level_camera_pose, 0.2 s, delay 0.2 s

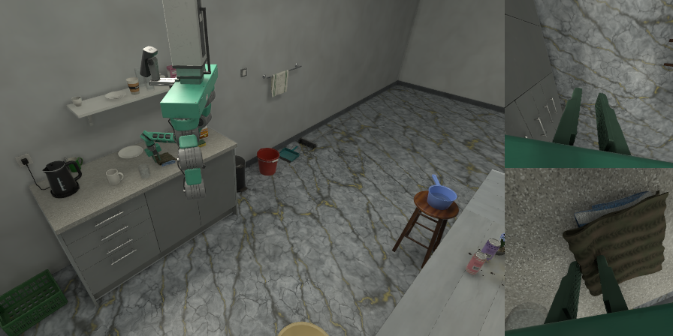R -758 1377 2023, 14 99 10, 78 -17 61, 26. L -385 1272 1573, 0 100 0, 40 0 -91, 22. Base. Camera 1411, 0 58 81, 100 1 0
R310844756514599510578483561026 L404818643500600500540500409022 B500500500

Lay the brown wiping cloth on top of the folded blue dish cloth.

R306836752514599510578483561040
